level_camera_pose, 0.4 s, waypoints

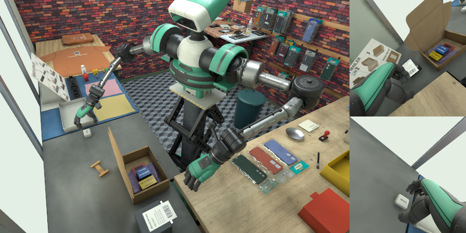R -487 785 873, 3 100 5, -89 4 -44, 64, tips 15 7 125, 21 86 125, 4 87 126, -12 87 121, -28 89 109. L 92 650 433, 2 100 9, 93 -5 37, 28, tips 15 -25 124, 21 -69 125, 4 -68 125, -12 -69 122, -28 -70 109. Base. Camera 869, 1 63 77, 100 -2 0
R378696468503600505411504456064t500500500i500500500m500500500r500500500l500500500 L523662358502600509593495537028t500500500i500500500m500500500r500500500l500500500 B500500500

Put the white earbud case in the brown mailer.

R371698468501600501411501454064i500499500 L523663358502600509593495537028
